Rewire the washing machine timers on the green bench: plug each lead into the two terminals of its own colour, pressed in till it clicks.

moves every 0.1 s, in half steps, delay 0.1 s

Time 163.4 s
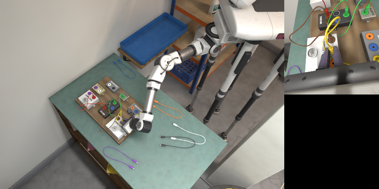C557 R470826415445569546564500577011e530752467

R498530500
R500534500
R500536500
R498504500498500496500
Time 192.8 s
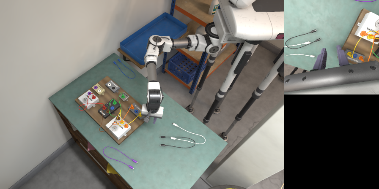C557 R514800401499600493400499510028e518745497

R546516494520430503500
R542520494518428505500
R536522495518428507500
R532522495516430509500
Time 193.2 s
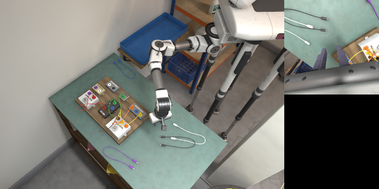C557 R523803400497600505407499463028e521745487

R528520495514430511500
R524518495515430513500
R520518495513430515500
R518528495509432518500
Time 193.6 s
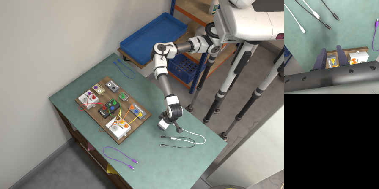C557 R529808399481597512444500417028e523744481

R514542495507438516500
R510566496505446514500
R508586496502454512500e496540496
R506594496500464510500e496546496
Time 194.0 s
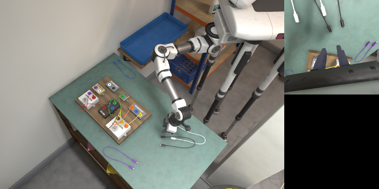C557 R532819398466594505486500401028e524745479

R502590498498474506500
R500568498498482504500
R500544500500488502500
R502520500
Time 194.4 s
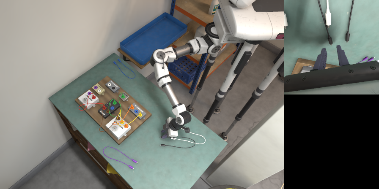C557 R533836397461592498504500400028e523753478

hold
hold
hold
R500502500498500506500
R500506500499502516500
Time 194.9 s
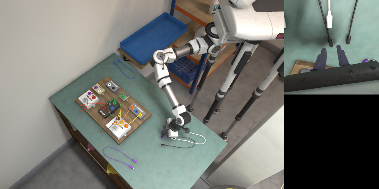C557 R533838397461592498506500400028e523755478

R500506500499502522500
R500506500499502522500
R500506500499502522500
R500506500499502520500
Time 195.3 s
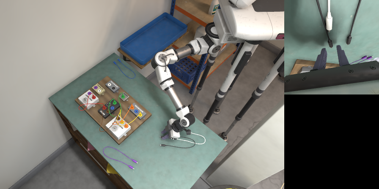C557 R533839397449586498505500400028e526754474

R502508500499502520500
R502508502499502520500
R502508500501502520500
R500506500501502518500
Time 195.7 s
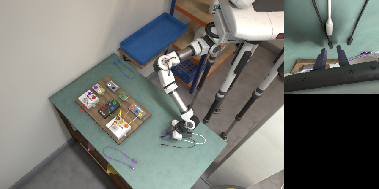C557 R533840398436577498503500400028e529754468

R500508500499502512500
R500510500
R500512500
R500512500
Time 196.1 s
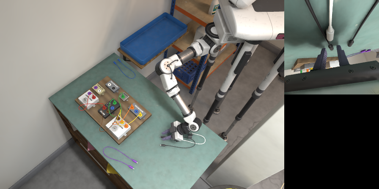C557 R533842398429571498502499400028e531756464

R502512500
R500500500
hold
R500500500
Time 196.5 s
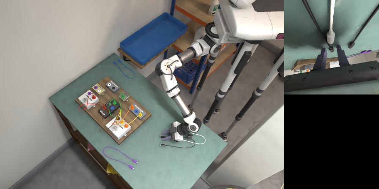C557 R533843398429570498502500400028e532757464

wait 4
R500502500
R500502500500500500472
hold
hold
hold
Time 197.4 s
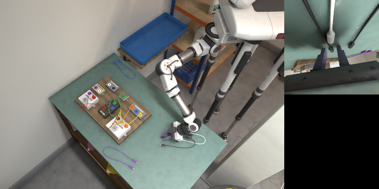C557 R533843398429571498502500400028e531757464

hold
R500502498
hold
hold
R500500500
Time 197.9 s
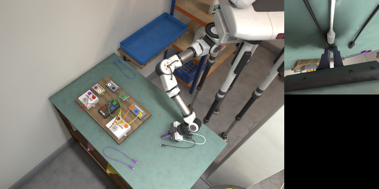C557 R533843398429571498502500400010e531757464

R500490500
R500474498
R500448498502504494500
R498424496501506486500
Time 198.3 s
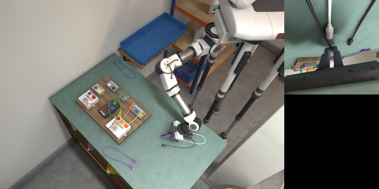C557 R533840397430571499502500400011e531755464

R496402492499510476500
R496388490499514470500
R496380488499518464500
R495380486496518462500e489466532
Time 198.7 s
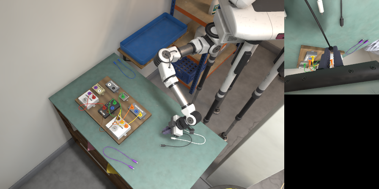C557 R533821396442581503494499400011e528744471

R495380486496518460500
R497380486494518460500
R497378486492520460500
R498378488490520460500
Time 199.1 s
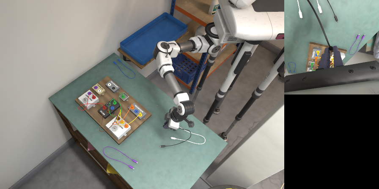C557 R532791392473596506479500402011e527737477

R495380486488518460500
R495380486488518462500
R497380486486518463500
R499380486484518463500
